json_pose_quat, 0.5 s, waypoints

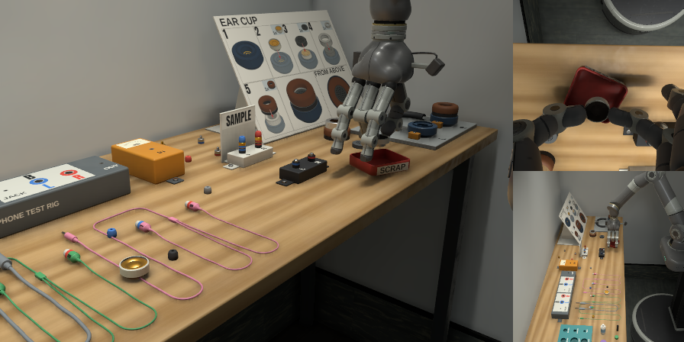R 458 -337 62, 0 1 -100, 12 99 1, 27, tips 0 -28 158, 30 94 176, 0 22 160, -30 94 176. Camera 108 540 326, 55 -76 -34, -81 -59 0
{"arm": {"position": [0.458, -0.337, 0.062], "rotation": [0.001, -0.061, -0.998, -0.007], "gripper": 0.027, "thumb": [0.000, -0.028, 0.158], "index": [0.030, 0.094, 0.176], "middle": [0.000, 0.022, 0.160], "ring": [-0.030, 0.094, 0.176]}}

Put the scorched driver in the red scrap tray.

{"arm": {"position": [0.458, -0.338, 0.022], "rotation": [0.000, -0.062, -0.998, -0.006], "gripper": 0.012, "thumb": [0.000, -0.027, 0.157], "index": [0.030, 0.095, 0.176], "middle": [0.000, 0.020, 0.159]}}
